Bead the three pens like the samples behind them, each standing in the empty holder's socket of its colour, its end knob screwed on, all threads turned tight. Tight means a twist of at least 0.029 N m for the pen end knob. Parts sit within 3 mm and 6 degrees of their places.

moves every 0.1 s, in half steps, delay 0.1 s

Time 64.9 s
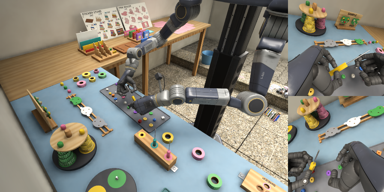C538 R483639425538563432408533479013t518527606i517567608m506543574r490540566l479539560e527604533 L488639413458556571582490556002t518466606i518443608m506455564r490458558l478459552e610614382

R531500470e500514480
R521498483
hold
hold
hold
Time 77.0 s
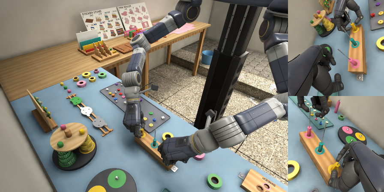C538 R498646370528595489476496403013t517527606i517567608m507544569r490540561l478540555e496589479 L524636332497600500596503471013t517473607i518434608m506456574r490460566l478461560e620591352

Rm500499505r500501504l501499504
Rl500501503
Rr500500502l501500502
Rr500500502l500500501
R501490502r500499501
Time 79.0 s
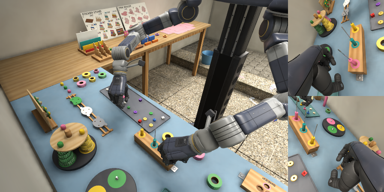C538 R477633403513599492474496404013t517527606i517567608m507543574r490540566l478539560e493583509 L524636332497600500596503471013t517473607i518434608m506456574r490460566l478461560e620591352

R491546586505502511500e531518567
R490546589505502511500e534514566
R489546587505502511500e539514562
R492544584505502511500e541512556
R493538572504502509500
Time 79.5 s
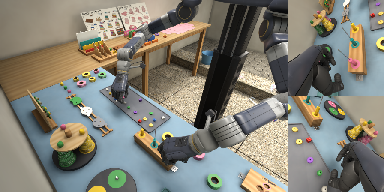C538 R473646427502600496472496404013t517527606i517567608m507543574r490540566l478539560e504588528 L524636332497600500596503471013t517473607i518434608m506456574r490460566l478461560e620591352

R495528554504502505500
R498516531503500503500
hold
R501500502
hold
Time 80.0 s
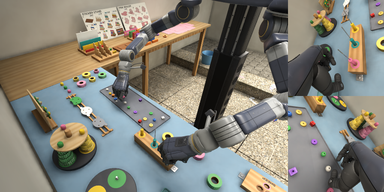C538 R472651435499600498472497404013t517527606i517567608m507543574r490540566l478539560e509589533 L524636332497600500596503471013t517473607i518434608m506456574r490460566l478461560e620591352

hold
R503520501
R503540501
R503544501
R503536501
R503520501
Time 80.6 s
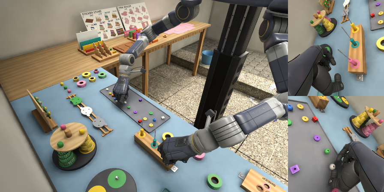C538 R472659435499600498472498404013t517527606i517567608m507543574r490540566l478539560e511593531 L524636332497600500596503471013t517473607i518434608m506456574r490460566l478461560e620591352

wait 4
R502498499
hold
R502498499
hold
hold
Rt500504500i500495500
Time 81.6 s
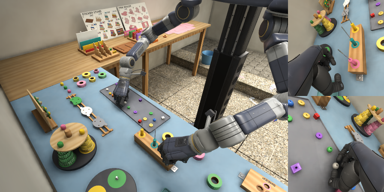C538 R473660435499600498472498404013t517527606i517567608m507543574r490540566l478539560e511593531 L524636332497600500596503471013t517473607i518434608m506456574r490460566l478461560e620591352

Rt500505500i501495500
Ri501495500
Ri501495500
Ri500495500
Rt500502500i500495500
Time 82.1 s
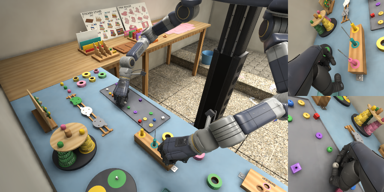C538 R473660435499600498472498404004t517532606i518560608m507543574r490540566l478539560e511593531 L524636332497600500596503471013t517473607i518434608m506456574r490460566l478461560e620591352

Rt500499500i500499499
Rt501501499i501498498m500500498r500500498l501501498
R501498502m500500497r500500497 L505498502
R503490501t500504499i500496499m500500497l501500497 L523494503500496500500
R502480499t500503499m500500497r500500497l500500498 L545488505500494500500
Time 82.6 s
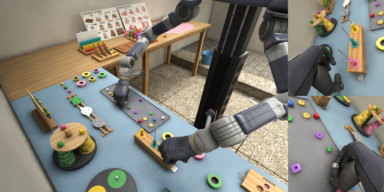C538 R473660435499600498472498404004t518532606i519558608m507543571r490540563l479540557e511593531 L526635332497600500596503473013t517473607i518434608m506456574r490460566l478461560e622591353

R506464493m500500497r500500497l500500498 L571482509500492500500
R515452483m500500497l500500498e484484498 L589478510502490499500
R533450460i501496498r500501498l500501498e478490483 L598476511502490499500
R547452437e476500464 L600476510502490499500
R553454426m500501499l500501499e475508450 L597476509502488499500
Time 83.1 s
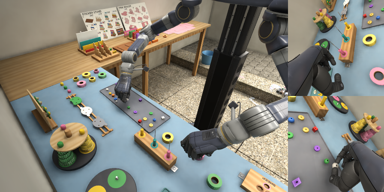C538 R479648426499600498472497404003t518533607i518558608m507543567r490541560l479540554e506591528 L549629335497600501598503482013t517473607i518434608m506456574r490460566l478461560e643598359

R554456423e472508443 L590478508500490500500
R554458423e471506436 L571484509499492498500
R555456425e473504431 L549488508501494497500
R553456426e473498425 L525494503
R553458424e473494420 L507498501
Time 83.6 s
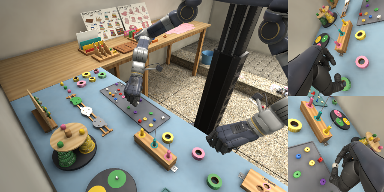C538 R494636405499600498472498404003t518533607i518558608m507544567r490541560l478541554e499592509 L566626336497600500599503489013t517473607i518434608m506456574r490460566l478461560e655601367

R553458424498500501500e477490414
R553458424e482486410
R552462422e486480404
R550466418e493476401
R546470413e501476400
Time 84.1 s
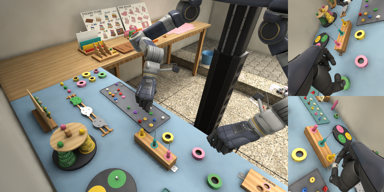C538 R508625382499600498472497404003t518533607i518558608m507544567r490541560l478541554e494587483 L566626336498600501599502489013t517473607i518434608m506456574r490460566l478461560e655601367

R541476411e509474398
R537482408e517472402
R534486405e527472404
R530490407e536474409
R526496411e539474416
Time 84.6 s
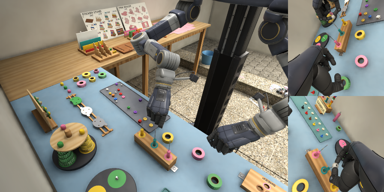C538 R518621355499600498472498404003t518533607i518558608m507544567r490541560l478541554e500579456 L566626336498600501599502489013t517473607i518434608m506456574r490460566l478461560e655601367

R519498431
R511498454
R504498479
hold
hold
